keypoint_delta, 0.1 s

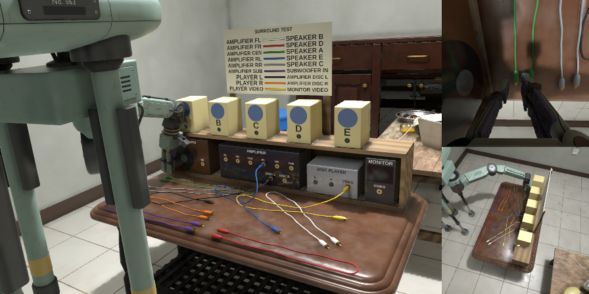R -247 510 1520, -18 98 12, -54 0 -84, 23. Base. Camera 562, -2 28 96, 100 8 0

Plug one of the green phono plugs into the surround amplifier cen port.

R503521498500500499501500498 B500500500
